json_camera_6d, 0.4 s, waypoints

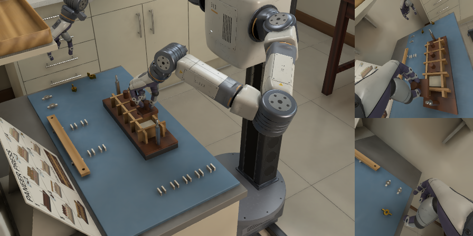R -459 -250 1648, 3 80 60, -85 34 -40, 40, tips 16 9 124, 15 85 125, 6 44 74, -10 40 66, -21 39 59. L -97 -47 1333, 3 80 60, 87 27 -41, 13, tips 15 -31 124, 24 -58 126, 6 -60 125, -10 -41 60, -21 -41 54. Base. Camera 1758, -3 -80 -60
{"right": {"position": [-0.459, -0.250, 1.648], "rotation": [0.519, 0.503, -0.691, -0.854, 0.335, -0.397], "gripper": 0.040, "thumb": [0.016, 0.009, 0.124], "index": [0.015, 0.085, 0.125], "middle": [0.006, 0.044, 0.074], "ring": [-0.010, 0.040, 0.066], "little": [-0.021, 0.039, 0.059]}, "left": {"position": [-0.097, -0.047, 1.333], "rotation": [0.487, -0.534, 0.691, 0.873, 0.271, -0.406], "gripper": 0.013, "thumb": [0.015, -0.031, 0.124], "index": [0.024, -0.058, 0.126], "middle": [0.006, -0.060, 0.125], "ring": [-0.010, -0.041, 0.060], "little": [-0.021, -0.041, 0.054]}, "base": [0.000, 0.000, 0.000]}

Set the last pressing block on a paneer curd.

{"right": {"position": [-0.459, -0.250, 1.647], "rotation": [0.506, 0.507, -0.698, -0.862, 0.327, -0.387], "gripper": 0.041, "thumb": [0.015, 0.009, 0.124], "index": [0.015, 0.085, 0.125], "middle": [0.006, 0.044, 0.074], "ring": [-0.010, 0.040, 0.066], "little": [-0.021, 0.039, 0.059]}, "left": {"position": [-0.104, -0.030, 1.396], "rotation": [0.496, -0.538, 0.682, 0.868, 0.279, -0.412], "gripper": 0.000, "thumb": [0.016, -0.038, 0.123], "index": [0.023, -0.054, 0.124], "middle": [0.006, -0.058, 0.124], "ring": [-0.010, -0.040, 0.061], "little": [-0.020, -0.040, 0.055]}, "base": [0.000, -0.001, 0.000]}
